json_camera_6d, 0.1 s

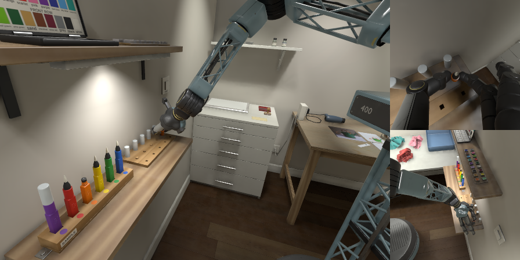R -156 3 956, -50 37 78, 74 -28 61, 14, tips 0 -19 175, 30 99 175, 0 18 177, -30 96 175. Base. Camera 443, 7 -91 -41
{"arm": {"position": [-0.156, 0.003, 0.956], "rotation": [-0.446, -0.884, 0.138, 0.742, -0.279, 0.609], "gripper": 0.014, "thumb": [0.000, -0.019, 0.175], "index": [0.030, 0.099, 0.175], "middle": [0.000, 0.018, 0.177], "ring": [-0.030, 0.096, 0.175]}, "base": [0.000, 0.000, 0.000]}

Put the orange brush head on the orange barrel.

{"arm": {"position": [-0.156, -0.004, 0.944], "rotation": [-0.442, -0.886, 0.142, 0.748, -0.276, 0.604], "gripper": 0.000, "thumb": [0.000, -0.012, 0.172], "index": [0.030, 0.099, 0.175], "middle": [0.000, 0.004, 0.172], "ring": [-0.030, 0.095, 0.176]}, "base": [0.000, 0.000, 0.000]}
